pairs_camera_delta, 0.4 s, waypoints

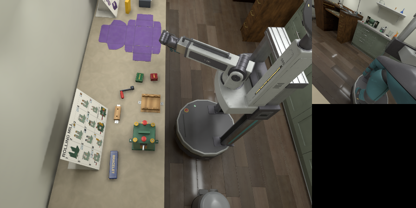R 152 -420 1652, -8 26 96, 99 -10 11, 21, tips 15 20 122, 15 75 123, 6 37 87, -8 31 78, -18 32 70. Base. Camera 1370, 6 -47 -88

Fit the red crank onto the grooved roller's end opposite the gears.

position x=-1 y=+1 z=-1 rotation rx=+0.1 ry=+0.1 rz=+0.0 grip=+1 thumb thumb_x=+0 thumb_y=+0 thumb_z=+0 index index_x=+0 index_y=+0 index_z=+0 middle middle_x=+0 middle_y=+0 middle_z=+0 little little_x=+0 little_y=+0 little_z=+0 | base forward=+59 left=+50 turn_left=+0.0
